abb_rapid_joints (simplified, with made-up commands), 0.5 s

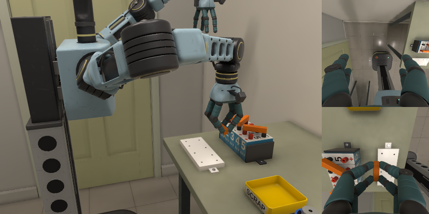R joints -32 115 35 117 -71 82 39, 411 -310 114, 0 0 -100, -100 0 0, 6, tips 19 -9 129, 19 14 130, -19 13 130, -19 -10 130. L joints 130 4 -118 27 -50 115 -68, 549 151 361, 0 0 -100, 0 -100 0, 112, tips 19 66 131, 19 -66 131, -19 -66 131, -19 66 131. Torso joints 583. Base. Camera 55 -945 434, 24 91 -34, 96 -26 -2
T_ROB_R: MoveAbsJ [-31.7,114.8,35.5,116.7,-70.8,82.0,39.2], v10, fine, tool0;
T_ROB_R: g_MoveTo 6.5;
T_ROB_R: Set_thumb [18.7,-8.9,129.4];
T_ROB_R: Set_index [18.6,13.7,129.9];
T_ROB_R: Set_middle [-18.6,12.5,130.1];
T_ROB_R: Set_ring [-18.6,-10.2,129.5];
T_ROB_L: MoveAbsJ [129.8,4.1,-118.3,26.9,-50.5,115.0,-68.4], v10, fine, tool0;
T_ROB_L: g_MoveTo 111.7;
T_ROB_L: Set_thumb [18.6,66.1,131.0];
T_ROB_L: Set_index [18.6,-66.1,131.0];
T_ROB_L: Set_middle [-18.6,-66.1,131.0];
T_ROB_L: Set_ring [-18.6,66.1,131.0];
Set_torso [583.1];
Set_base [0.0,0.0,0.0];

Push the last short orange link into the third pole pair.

T_ROB_R: MoveAbsJ [-47.6,136.8,45.1,87.2,-59.9,80.0,30.1], v300, fine, tool0;
T_ROB_R: g_MoveTo 0.0;
T_ROB_R: Set_thumb [18.7,20.0,109.7];
T_ROB_R: Set_index [18.6,-28.8,96.7];
T_ROB_R: Set_middle [-18.6,-30.0,95.2];
T_ROB_R: Set_ring [-18.6,29.6,95.9];
T_ROB_L: MoveAbsJ [130.0,4.3,-118.2,27.5,-50.4,114.8,-68.1], v10, fine, tool0;
Set_base [0.0,0.1,0.0];
